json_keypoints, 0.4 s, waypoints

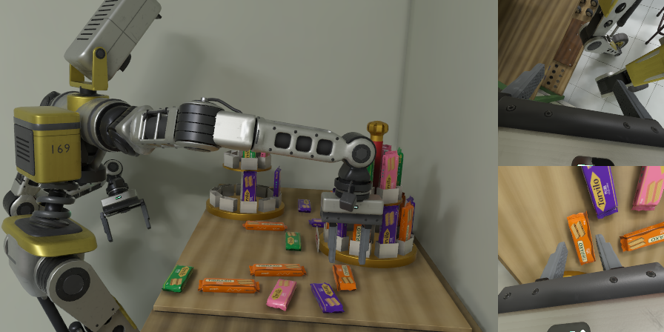R 252 -691 920, 1 0 -100, -73 69 0, 46. L 212 112 748, -5 -62 -78, -82 47 -32, 110. Base. Camera -528 -1295 1292, 64 74 -20, 76 -65 4
{"right": {"points": [251.5, -691.5, 1040.3, 276.4, -713.9, 920.4, 228.0, -668.3, 920.2]}, "left": {"points": [217.2, 187.2, 841.6, 158.1, 142.9, 726.9, 265.0, 82.0, 769.0]}, "base": [0.0, 0.0, 0.000]}

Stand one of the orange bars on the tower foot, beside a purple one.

{"right": {"points": [252.0, -691.7, 995.2, 275.9, -714.4, 875.1, 227.6, -668.8, 875.2]}}
